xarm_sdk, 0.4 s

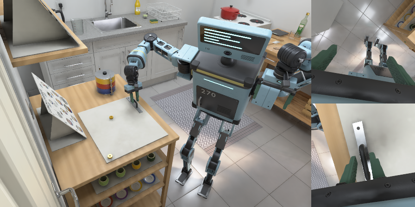R 278 -482 58, 10 22 -97, 92 -40 0, 28. L 341 266 435, 0 0 -100, 0 -100 0, 110. Base. Camera 1240 226 970, -69 -39 -62, -53 84 6
right.set_servo_cartesian([278.2, -482.2, 57.5, -180.0, -14.0, 66.6])
right.set_gripper_position(215)
left.set_servo_cartesian([341.1, 265.5, 434.5, 179.9, -0.1, 0.1])
left.set_gripper_position(850)
base.move(0.0, 0.0, 0.0)

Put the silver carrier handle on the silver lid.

right.set_servo_cartesian([278.1, -482.2, 47.5, -180.1, -14.0, 66.5])
left.set_servo_cartesian([341.0, 265.6, 434.6, 179.9, -0.1, 0.1])
base.move(-0.1, -0.2, 0.0)
